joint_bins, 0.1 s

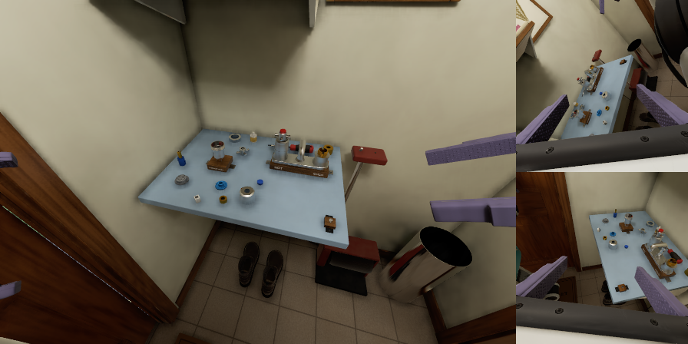R joints 45 60 -8 118 -66 86 -17, 405 -178 320, 23 79 -58, 95 -32 -7, 128. L joints -10 39 100 141 -42 110 -43, 203 315 331, 70 -60 -38, -68 -42 -60, 128. Torso joints 350. Base. Head 14 41. Camera 151 20 508, 73 18 -66, 24 -97 0

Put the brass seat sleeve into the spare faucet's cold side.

127 129 129 129 129 128 128 255 128 128 129 128 129 128 129 255 128 150 128 138 128 128
